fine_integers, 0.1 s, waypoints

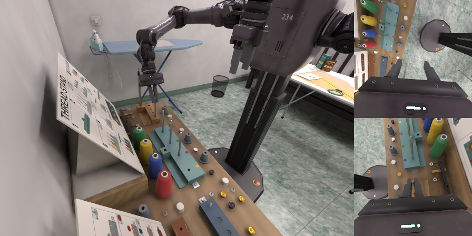R 489 -276 125, 16 55 -82, 96 -29 0, 7. L 373 32 358, 0 0 -100, -100 1 0, 60. Base. Camera 882 292 539, -56 -58 -60, -75 66 7
48920,-27566,12450,-21625,-16078,-6791,653,37311,3162,35816,22126,-22270,-48,5967,0,0,0

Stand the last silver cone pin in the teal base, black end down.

48956,-27513,14468,-21640,-16087,-6812,0,37287,3169,35828,22039,-22329,-34,5967,0,0,0
